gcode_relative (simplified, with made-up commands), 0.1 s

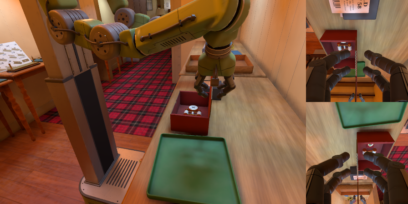R 590 -181 233, 0 44 -90, -100 0 0, 25, tips 19 -21 146, 18 20 147, -18 21 147, -18 -21 146. L 592 178 235, -1 -44 -90, 100 -2 0, 25, tips 18 21 146, 18 -20 146, -18 -20 146, -18 20 146. Base. Camera 570 -697 466, -30 83 -47, 95 30 -8

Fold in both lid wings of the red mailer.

T1 G91 G1 X0.2 Y3.0 Z-5.6 A0.0 B0.0 C0.0 S25.5
T2 G91 G1 X0.2 Y-2.1 Z-6.7 A0.0 B0.0 C0.0 S25.7
